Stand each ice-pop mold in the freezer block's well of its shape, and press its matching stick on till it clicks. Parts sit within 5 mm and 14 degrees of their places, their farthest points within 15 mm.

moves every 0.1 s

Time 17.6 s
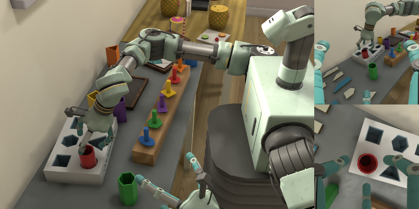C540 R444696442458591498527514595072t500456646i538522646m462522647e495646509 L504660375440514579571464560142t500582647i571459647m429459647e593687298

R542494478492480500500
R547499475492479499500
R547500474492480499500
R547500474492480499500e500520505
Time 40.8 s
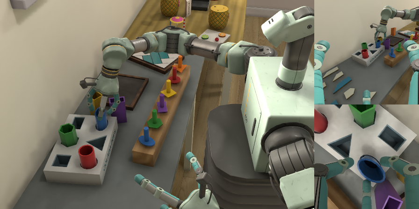C540 R447703489473594478493521597056t500464646i533519646m471517646e514664549 L504660375440514579571465560142t500582647i571459647m429459647e592687298

R503463525502508502500m496502500e507481510
R503477546502511503500
R503491562502513503500
R503497568502513503500
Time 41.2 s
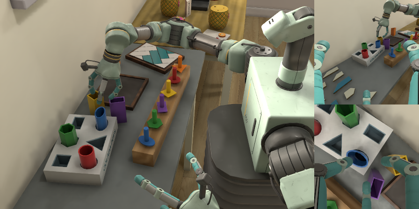C540 R447693502468593483504519598061t500462646i534519646m467519646e519658555 L504660374440514579571464560142t500582647i571459647m429459647e592687298

R503500569502513503500
R503501568503513503500
R503501567503513503500
R503501566503513503500
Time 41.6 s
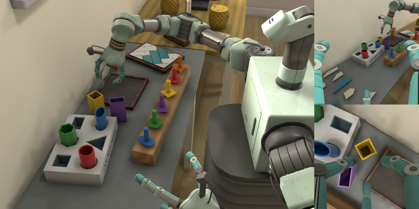C540 R448693526462592492519517597061t500462646i534519646m467519646e529658564 L504660375440514579571465560142t500582647i571459647m429459647e592687298

R503501566503513503500
R503501566502513503500
R503501567502513503500
R503500567503513503500
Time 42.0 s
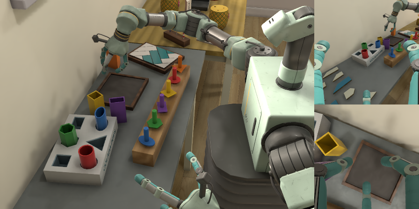C540 R448694550459591500534515593061t500462646i534519646m467519646e538658570 L504660375440514579571465560142t500582647i571459647m429459647e592687298

R503500566503513503500
R503500566503513503500
R503500566503513504500
R503500566503513504500
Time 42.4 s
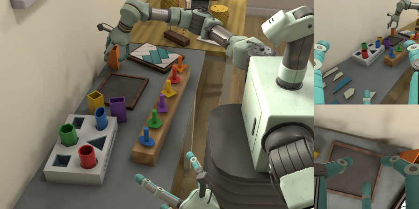C540 R449695574456589510547514587061t500462646i534519646m467519646e543658573 L504660375440514579571465560142t500582647i571459647m429459647e592687298

R503500566503513503500
R503501565503513503500
R502501562503512503500
R502502556503512503500
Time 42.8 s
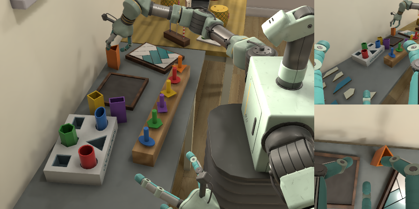C540 R449695597455587519560513579061t500462646i534519646m467519646e544658573 L504660375440514579571465560142t500582647i571459647m429459647e592687298

R502505541502509502500
R502507525502507502500
R501506511
hold
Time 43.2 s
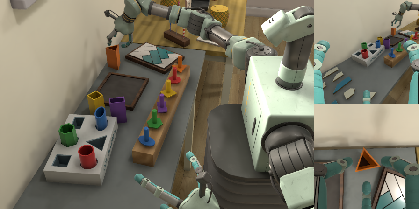C540 R450698609455586525567513573061t500462646i534519646m467519646e542659572 L504660375440514579571465560142t500582647i571459647m429459647e592687298

hold
hold
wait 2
R501498498
R501498497
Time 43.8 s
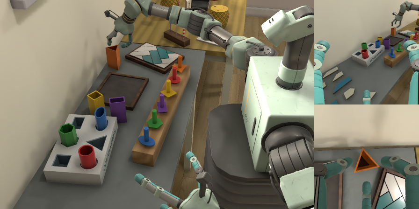C540 R450698609455586526567513573061t500462646i534519646m467519646e542659572 L504660375440514579571465560142t500582647i571459647m429459647e592687298

hold
hold
hold
R501502501
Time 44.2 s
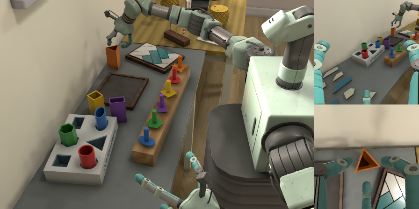C540 R450698609455586526567513573061t500462646i534519646m467519646e542659572 L504660375440514579571465560142t500582647i571459647m429459647e592687298

R500508502
R498515503
R496520503
R495523504499501500500
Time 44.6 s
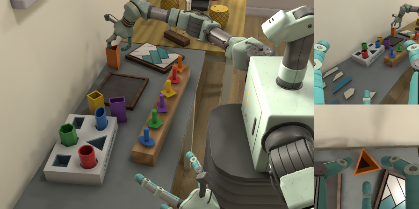C540 R448704610455586526567513573061t500462646i534519646m467519646e541661572 L504660375440514579571465560142t500582647i571459647m429459647e592687298

R495522504
R495519503
R497513502
R499507501
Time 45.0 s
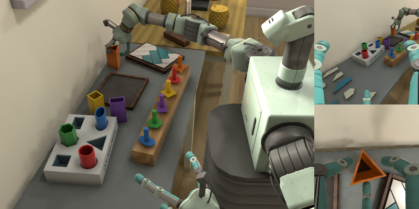C540 R446711611456586525568514572061t500462646i534519646m467519646e538664570 L504660375440514579571465560142t500582647i571459647m429459647e592687298

hold
R501499499
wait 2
R500499499501499500500t500504500i496498500m504498500
R500500499
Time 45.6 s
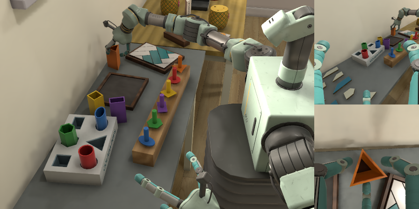C540 R446711611455586525567514573060t500463646i533519646m467519646e538664569 L504660375440514579571465560142t500582647i571459647m429459647e592687298

Ri496498500
Rt500504500i496498500m503498500
Ri496498500m503498500
Rt500503500i496498500m503498500
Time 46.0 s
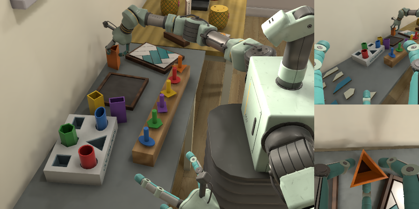C540 R446712611455586526567513573049t500468646i528516646m472516646e538665569 L504660375440514579571465560142t500582647i571459647m429459647e592687298

Rt500503500i496498500m503498500
Rt500503500i496498500m503498500
Rt500503501i496498501m503498501
R501497500t500503500i496498500m503498500
R501492500t500501500i501500500m499501500
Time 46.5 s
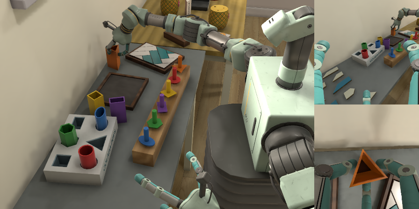C540 R446712611455586526567513573041t500472647i524514647m475514647e538665569 L504660375440514579571465560142t500582647i571459647m429459647e592687298

R501483499t500504499i494496497m506497498
R501467499t500509497i487492494m513493495
R502454496t500513495i483490492m518490492
R501446485500500499500m516491493
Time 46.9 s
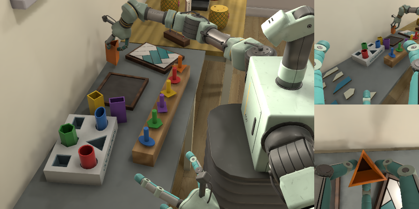C540 R446703611455586526567513573037t500473646i522513646m476513646e537660569 L504660375440514579571465560142t500582647i571459647m429459647e592687298

R501449469i486491494
R501460452499500499500e502488501 Le499499499
R502473442499501499500
R502483436
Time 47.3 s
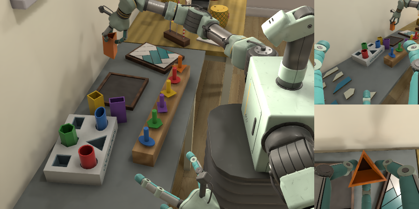C540 R446688597456586525567513573036t500473646i521513645m476513646e539655571 L505660375440514579571465560142t500582647i571459647m429459647e592687298

R501488434499500499500
R501491433499500499500
R501492432499500498500
R502491432
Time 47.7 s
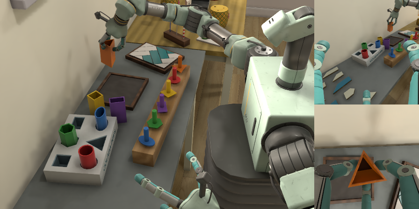C540 R446685574458587525568512572036t500473646i521513645m476513646e538654570 L504660375440514579571465560142t500582647i571459647m429459647e592687298

R501490432499500499500
R501491433499500499500
R501491433e476486482
R502491433499500499500e477481481
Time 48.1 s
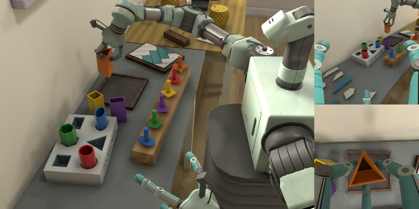C540 R446682550459588524568512572036t500473646i521513645m476513646e531651565 L504660375440514579571465560142t500582647i571459647m429459647e592687298

R502490433499500499500e474480477
R502490433i488490495e472480473
R502491433499500498500e472478470
R502492434
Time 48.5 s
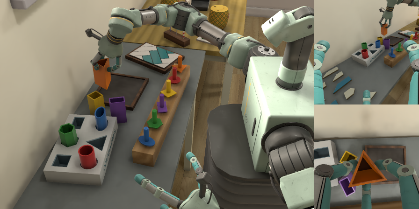C540 R446679526460588524568512572036t500473646i522513646m477513646e522643557 L504660375440514579571465560142t500582647i571459647m429459647e592687298

R501491434499500499500
R501491434498500499500
R501491434e472482457
R502491434499500499500
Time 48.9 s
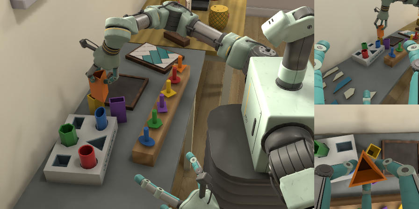C540 R446677502461589523569512572036t500473646i522513646m477513646e512637543 L504660375440514579571465560142t500582647i571459647m429459647e592687298

R502492434499500499500
R502497434
R502504437499500499500
R502516447499500499500
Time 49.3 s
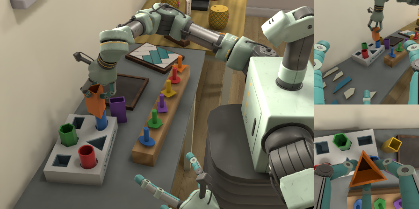C540 R446676479462590522569511572036t500473646i522513646m477513646e503632526 L504660375440514579571464560142t500582647i571459647m429459647e592687298

R502528459e484512466
R501538474499500499500e488520479
R501542485
R501537494499500499500i487491494m514490493
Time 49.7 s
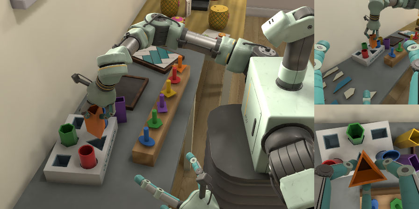C540 R446688467464591522569510571036t500473646i522513646m477513646e499638517 L504660375440514579571464560142t500582647i571459647m429459647e592687298

R502526498
R501513500499500500500
R502505501
hold
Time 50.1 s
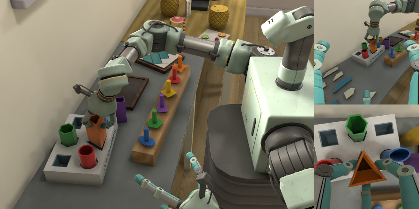C540 R446695466464591521569511571036t500473646i522513646m476513646e498643517 L504660375440514579571465560142t500582647i571459647m429459647e592687298

hold
hold
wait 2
R501498502
R501498503
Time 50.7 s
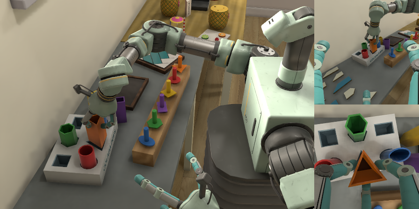C540 R447695466464591521569511571036t500473646i522513646m476513646e498643517 L504660375440514579571464560142t500582647i571459647m429459647e592687298

hold
hold
hold
R501500502500499501500
R501502502500497502500e501500503
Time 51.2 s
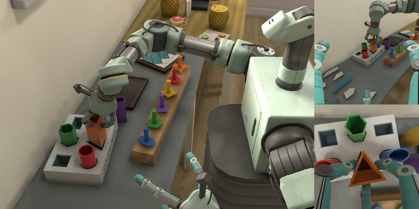C540 R446695467464591521569511572036t500473646i522513646m476513646e498643518 L504660375440514579571464560142t500582647i571459647m429459647e592687298

R500505502500496502500e501500503
R501508502500496502500e501500503
R501512502
R501517502t500512495i488491495m515491493
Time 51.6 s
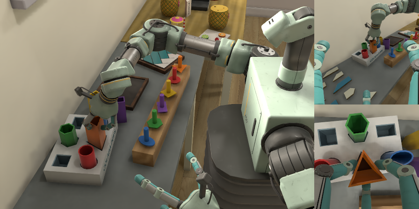C540 R446699467461590519566512574036t500473646i522513646m476513646e499643520 L504660375440514579571465560142t500582647i571459647m429459647e592687298

R501522501
R501525501
R501524501
R501519501
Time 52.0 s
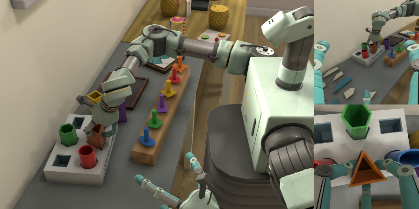C540 R446706467461590519566512574036t500473646i522513646m477513646e498648520 L504660375440514579571464560142t500582647i571459647m429459647e592687298

R502510501
R502503501
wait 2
Rt500509497i491493497m511493495
R501498501t500503499i497498499m504497499
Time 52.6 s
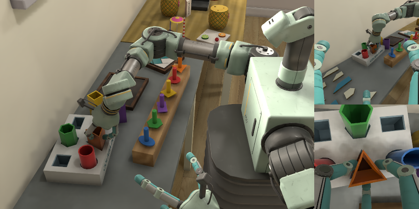C540 R446709467461590519566513574037t500473646i522513646m477513646e498650520 L504660375440514579571464560142t500582647i571459647m429459647e592687298

R501497501t500499500i501500500m499500500
R501495501t500498500i502501500m498501500
R501490501t500497500i502502500m497502500
R501484501t500496500i503502500m497502500
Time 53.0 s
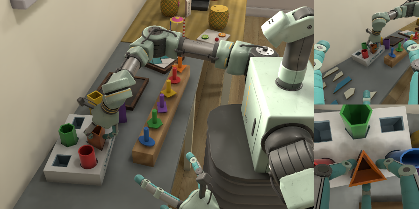C540 R446707467461590519566512574043t500470646i524514646m474514646e498649520 L504660375440514579571464560142t500582647i571459647m429459647e592687298

R501471501500501501500t500489500i510506500m491506500
R502461504500504502500t500491500
R508463518499509503500i508504500
R514474536499513504500i504502500m497502500
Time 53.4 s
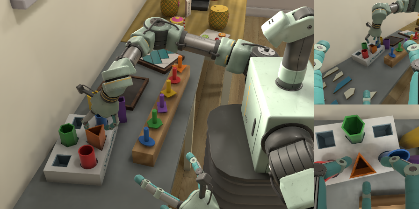C540 R447696470460589521570515570062t500460646i534519646m466519646e499642520 L504660374440514579571464560142t500582647i571459647m429459647e592687298

R520488551498516505500t500499500
R521495558498517505500
R523500560498517505500
R522501559499516504500e526498544
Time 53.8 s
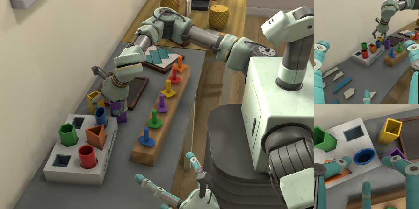C540 R454694490459587527581521554064t500460646i535520646m465520646e506640536 L504660375440514579571465560142t500582647i571459647m429459647e592687298

R521502555499515504500e526498539
R519502548499514504500e524501534
R514506535499511503500
R509507522500508502500
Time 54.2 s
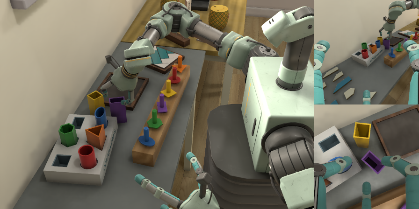C540 R460696506460586532588526541064t500460646i535520646m465520646e515640548 L505660375440514579571465560142t500582647i571459647m429459647e592687298

R504507510500504501500
hold
hold
hold
hold
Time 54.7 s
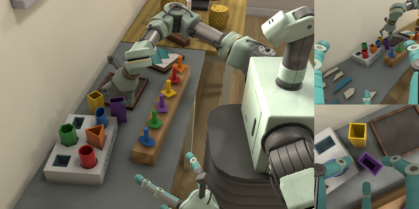C540 R461697507460585534589526539064t500460646i535520646m465520646e516641550 L504660375440514579571465560142t500582647i571459647m429459647e592687298

R500503502
R499508503
R497515505
R496520505e498511500
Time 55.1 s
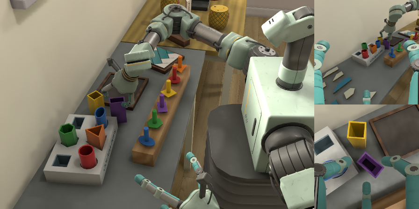C540 R460701508460586533589526539064t500460646i535520646m465520646e516643550 L504660375440514579571464560142t500582647i571459647m429459647e592687298

R495523506e498507499
R495523506
R496518505499500500500
R498514504
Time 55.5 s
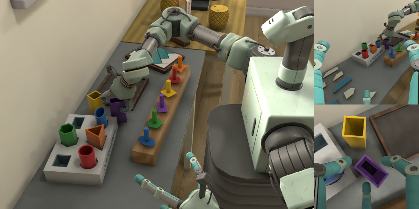C540 R458709509461586533589526538064t500460646i535520646m465520646e515646550 L504660375440514579571464560142t500582647i571459647m429459647e592687298

R499508503
hold
hold
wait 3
R501499500t500504500i496498500m504498500
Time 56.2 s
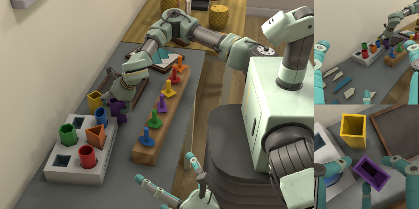C540 R457711510461586533589526538064t500460646i535520646m466520646e515648551 L504660375440514579571465560142t500582647i571459647m429459647e592687298

R501500500501500500500
Rt500504500i496498500m504498500
Rt500504500i496498500m504498500
Rt500504500i496498500m504498500
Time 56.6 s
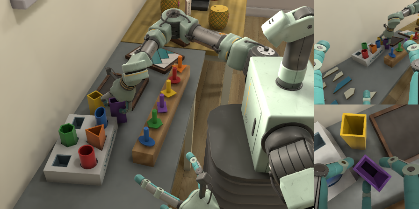C540 R457711510461586534589525539053t500465646i530517646m470517646e515648550 L504660375440514579571464560142t500582647i571459647m429459647e592687298

Rt500504500i496498500m504498500
Rt500504500i496498500m504498500
Rt500504500i496498500m504498500
Rt500504500i496498500m504498500
R501498501t500499500i499499500m501499500
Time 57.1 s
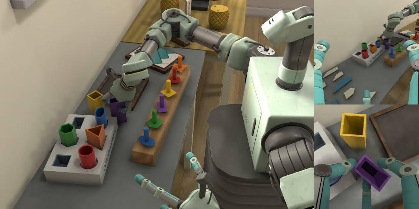C540 R457711510461586534589525539045t500470646i527516647m474515647e515648550 L504660375440514579571465560142t500582647i571459647m429459647e592687298

R501493501500499500500t500504498i493496497m507496497
R501485501500497500500t500509497i487492495m513492495
R502471501499491500500t500513496i483491493m517491493
R502458501499485499500
